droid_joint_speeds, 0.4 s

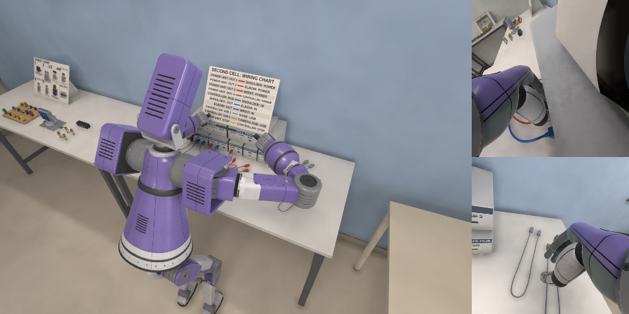R joints 92 72 -80 126 42 -85 97, 468 -305 192, 8 6 -100, 78 -62 3, 25, tips 15 26 125, 24 67 125, 7 67 125, -10 40 66. L joints 72 23 -51 60 15 -101 118, 589 302 41, 10 1 -100, 7 -100 0, 7, tips 12 -37 124, 17 -59 126, 2 -58 125, -10 -43 55. Torso joints 468. Base. Camera -435 -548 1113, 64 34 -69, 45 -89 -3

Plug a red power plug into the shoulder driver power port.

[0.00, 0.00, 0.00, 0.00, 0.00, 0.00, 0.00, 0.73, 0.000, 0.000, 0.000, 0.000, 0.000, 0.000, 0.000, 0.000, 0.000, 0.000, 0.000, 0.000, -0.04, 0.05, 0.01, 0.08, 0.01, -0.02, 0.00, 1.00, 0.000, 0.003, 0.000, -0.001, 0.004, -0.002, 0.000, 0.000, 0.000, 0.000, 0.000, 0.000, 0.000, 0.000, 0.000, 0.000]
